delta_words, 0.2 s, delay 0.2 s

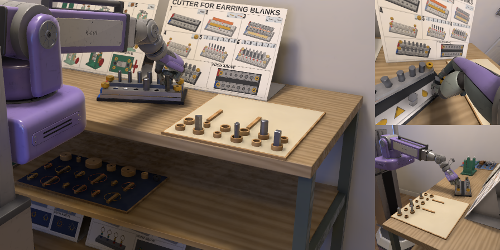R -58 557 1772, -18 92 34, 90 2 43, 0, tips 16 41 122, 16 64 122, 7 33 73, -8 29 66, -17 31 59. Base. Camera 626, 0 37 93, 100 -1 0

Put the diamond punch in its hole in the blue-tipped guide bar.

R right 0 tipnear 4 tipright 2 open 1t499506498i500497500m500501506r500500503l500501505
